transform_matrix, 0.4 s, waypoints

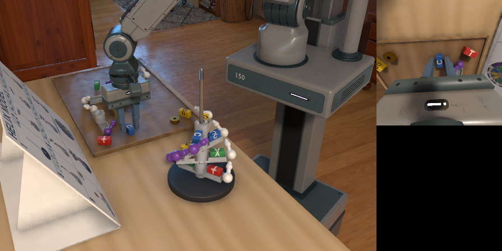R 552 -144 29, 0 0 -100, 95 -32 0, 26. Camera 1116 574 598, -63 -57 -54, -67 75 -1
matrix: 0.317 0.948 0.004 0.552 0.948 -0.317 0.001 -0.144 0.003 0.003 -1.000 0.029; gripper: 0.026

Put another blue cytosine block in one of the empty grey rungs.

matrix: 0.317 0.948 0.000 0.552 0.948 -0.317 0.003 -0.144 0.003 -0.001 -1.000 0.030; gripper: 0.000
